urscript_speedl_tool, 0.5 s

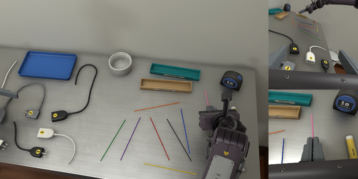R 181 864 476, -6 67 74, 100 4 5, 1. L -499 799 482, 97 13 -22, -18 -31 -94, 110. Camera 916, -7 83 55, 100 8 0

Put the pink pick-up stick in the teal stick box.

speedl(in_tool([0.070, -0.036, 0.036, -0.43, 0.06, 0.56]), a=5) # right
rq_move(255) # right
speedl(in_tool([0.000, 0.000, 0.000, 0.00, 0.00, 0.00]), a=5) # left
rq_move(0) # left
